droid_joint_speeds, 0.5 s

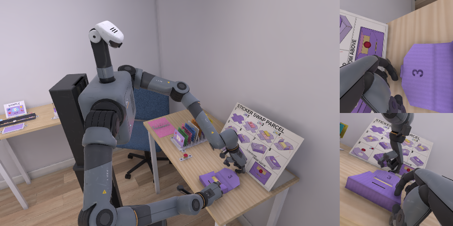R joints -5 54 -41 101 -1 4 56, 486 -181 20, 26 44 -86, 83 36 44, 7, tips 17 30 107, 26 64 108, 6 44 71, -13 41 63. L joints 74 13 -99 59 65 -55 47, 621 -28 23, -22 32 -92, -87 36 34, 18, tips 17 -22 108, 26 -70 109, 6 -44 75, -13 -40 67. Torso joints 726. Base. Camera 300 -827 852, 0 86 -50, 100 -3 -5

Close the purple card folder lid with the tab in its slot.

[0.00, 0.00, 0.00, 0.00, 0.00, 0.00, 0.00, 1.00, 0.000, 0.000, 0.000, 0.000, 0.000, 0.000, 0.000, 0.000, 0.000, 0.000, 0.000, 0.000, -0.01, -0.10, -0.12, -0.04, -0.17, 0.12, 0.30, 0.82, 0.000, 0.000, 0.000, 0.000, 0.000, 0.000, 0.000, 0.000, 0.000, 0.000, 0.000, 0.000, 0.001, 0.000, 0.000, 0.000]
